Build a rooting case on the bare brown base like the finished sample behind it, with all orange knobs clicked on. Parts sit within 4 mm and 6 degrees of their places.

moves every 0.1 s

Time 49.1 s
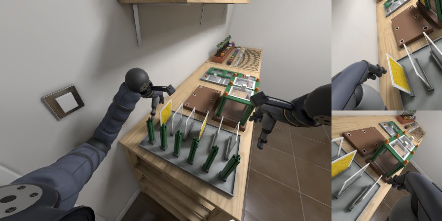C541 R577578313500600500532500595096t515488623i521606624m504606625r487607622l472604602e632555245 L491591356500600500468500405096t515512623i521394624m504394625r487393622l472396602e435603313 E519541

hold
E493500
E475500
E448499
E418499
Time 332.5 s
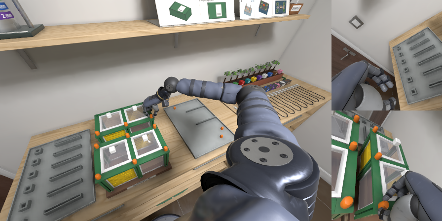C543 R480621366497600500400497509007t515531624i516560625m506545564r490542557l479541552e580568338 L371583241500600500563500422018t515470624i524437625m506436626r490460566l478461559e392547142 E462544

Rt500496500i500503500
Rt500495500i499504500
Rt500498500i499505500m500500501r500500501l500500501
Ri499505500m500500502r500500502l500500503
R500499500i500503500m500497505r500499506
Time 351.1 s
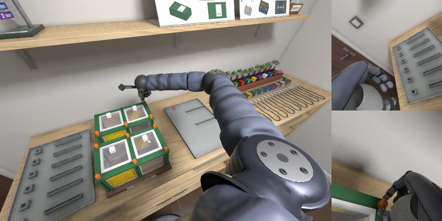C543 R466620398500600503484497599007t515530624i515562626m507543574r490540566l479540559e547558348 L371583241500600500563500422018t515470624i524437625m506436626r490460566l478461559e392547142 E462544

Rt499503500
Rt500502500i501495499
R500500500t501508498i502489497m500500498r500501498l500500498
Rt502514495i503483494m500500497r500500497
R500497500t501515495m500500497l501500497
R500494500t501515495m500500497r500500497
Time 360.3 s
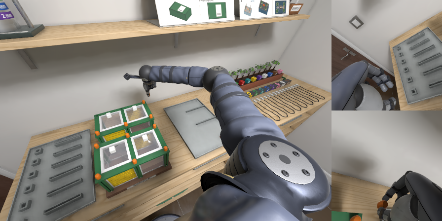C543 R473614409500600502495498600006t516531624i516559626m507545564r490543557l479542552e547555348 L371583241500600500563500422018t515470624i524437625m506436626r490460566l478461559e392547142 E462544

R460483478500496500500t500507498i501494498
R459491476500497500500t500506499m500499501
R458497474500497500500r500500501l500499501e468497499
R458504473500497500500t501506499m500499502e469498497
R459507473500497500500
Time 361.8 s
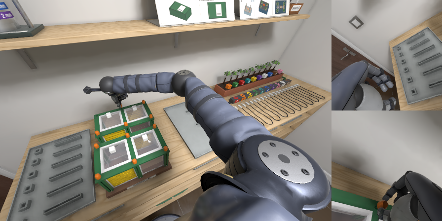C543 R434615384500600502484498599006t515531624i516560626m507544570r490541562l478539556e518557344 L371583241500600500563500422018t515470624i524437625m506436626r490460566l478461559e392547142 E462544

R500501500t501507498i501494498m500500499r500501499l501501499
R501502501m500500497r500501498l501501498
R501503501
R501505501r500500498
R500506501
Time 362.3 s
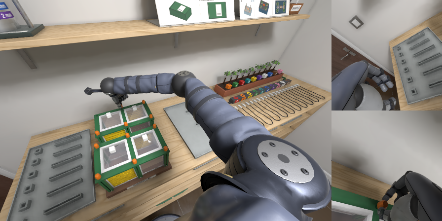C543 R434617384500600502484498599005t515532624i516560625m507544567r490541560l479540554e518558344 L371583241500600500563500422018t515470624i524437625m506436626r490460566l478461559e392547142 E462544

R500507501e500500499
R500506500 Le500499500
R501505500
Rt500503500i500497500
R500500500t499500500i500500501
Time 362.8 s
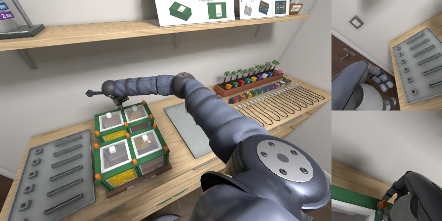C543 R434620384500600502484498599005t515531624i516560626m507544567r490541560l479540554e518559344 L371583241500600500563500422018t515470624i524437625m506436626r490460566l478461559e392547142 E462544

Rt500499500i500501500
Rt500497499i500503499
Rt501496500i500504499
Rt500496500
Rt500499500i499505500m500500502r500500502l500500502
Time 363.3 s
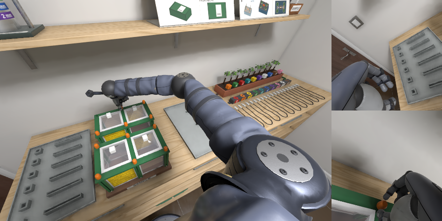C543 R434620384500600502484498599012t515527624i516564625m507544567r490541560l479540554e518559344 L371583241500600500563500422018t515470624i524437625m506436626r490460566l478461559e392547142 E462544

Rt500499500m500499503r500499504
R500497500m500498504r500499505
R500492499m499499504r500499503l500500502
R501489496r500500502
R503489492r500500502l500500502
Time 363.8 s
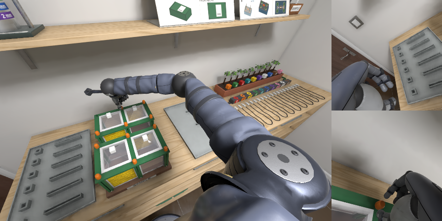C543 R434617383500600502484498599013t515527624i515568625m506542572r490540564l478540557e518558344 L371584241500600500563500422018t515470624i524437625m506436626r490460566l478461559e392547142 E462544

R503492489m500501502
R503497488e504495501
R502502491l500499501e503497501 Le500500500
R502506496m500501501
R502510499500500500500
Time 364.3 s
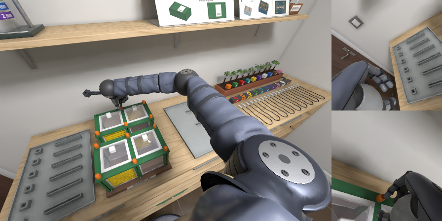C543 R435616379499600503484497599014t515526624i515568625m506543574r490540566l478539559e520556346 L371583241500600500563500422018t515470624i524437625m506436626r490460566l478461559e392547142 E462544

R502514500
R502518499
R502521499
R502522499i501498501
hold
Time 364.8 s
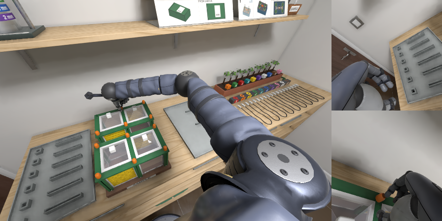C543 R436618380498600506484494599016t515526624i514571625m506544574r490540566l478539559e520558346 L371583241500600501563500422018t515470624i524437625m506436626r490460566l478461559e391547143 E462544

R499513500i501495500
R497502498i501494500
R497495498
R497492499i501495500
R498493503i501496500
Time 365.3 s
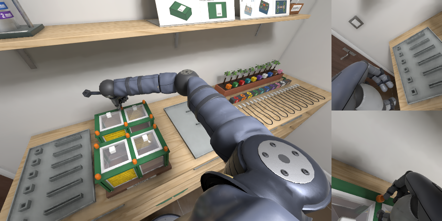C543 R435615379500600503484497599013t515526624i515565626m506543574r490540566l478539559e521557345 L372583241500600500563500422018t515470624i524437625m506436626r490460566l478461559e392547142 E462544

R498497509i500500499
R498502512i500502500
R498507511i499503500e494500499
R498510508t500504500i500497500 Le500500500
R499512504i500495500
